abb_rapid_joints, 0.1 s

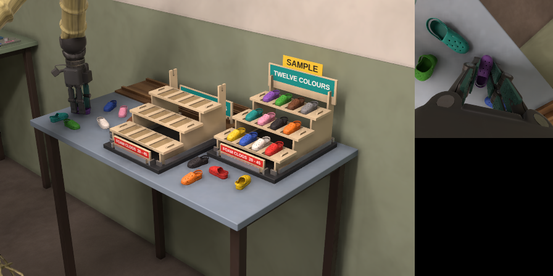R joints 129 -6 37 110 -50 -33 -49, 601 115 24, 0 0 -100, 85 53 0, 26. Torso joints 614. Base. Camera -283 -1617 793, 58 69 -43, 76 -65 -2
MoveAbsJ [128.9,-5.6,36.9,110.0,-49.5,-33.4,-49.2], vmax, fine, tool0;
g_MoveTo 25.9;
Set_torso [614.4];
Set_base [0.0,0.0,0.0];

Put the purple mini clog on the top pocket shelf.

MoveAbsJ [129.3,-5.0,37.2,110.3,-49.5,-34.0,-49.9], vmax, fine, tool0;
g_MoveTo 23.6;
Set_base [-0.1,0.0,0.0];
